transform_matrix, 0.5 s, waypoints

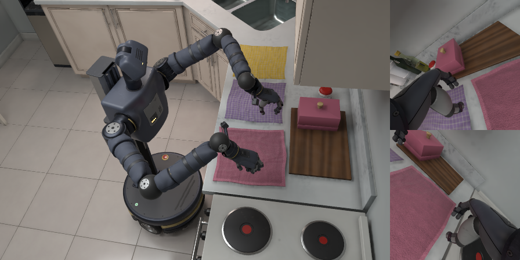R 642 -145 1022, -1 0 -100, 92 40 -1, 41, tips 15 19 124, 24 75 125, 6 75 125, -10 40 66, -21 39 59. L 630 177 1016, 0 0 -100, -87 -50 0, 42, tips 15 -18 124, 24 -75 125, 6 -75 125, -10 -40 66, -21 -39 60. Base. Camera 892 -865 2196, -35 54 -77, 90 42 -11
right matrix: -0.398 0.917 -0.008 0.642 0.917 0.399 -0.001 -0.145 0.002 -0.008 -1.000 1.022; gripper: 0.041; thumb: 0.015 0.019 0.124; index: 0.024 0.075 0.125; middle: 0.006 0.075 0.125; ring: -0.010 0.040 0.066; little: -0.021 0.039 0.059
left matrix: 0.497 -0.867 -0.004 0.630 -0.867 -0.497 0.004 0.177 -0.005 0.001 -1.000 1.016; gripper: 0.042; thumb: 0.015 -0.018 0.124; index: 0.024 -0.075 0.125; middle: 0.006 -0.075 0.125; ring: -0.010 -0.040 0.066; little: -0.021 -0.039 0.060
base: 0.000 0.000 0.000

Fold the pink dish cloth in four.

right matrix: -0.290 0.957 -0.002 0.749 0.957 0.290 0.001 -0.100 0.001 -0.001 -1.000 0.964; gripper: 0.042
left matrix: 0.285 -0.959 0.001 0.680 -0.959 -0.285 0.003 0.148 -0.002 -0.002 -1.000 0.956; gripper: 0.041; index: 0.024 -0.074 0.125; ring: -0.010 -0.040 0.065; little: -0.021 -0.039 0.059
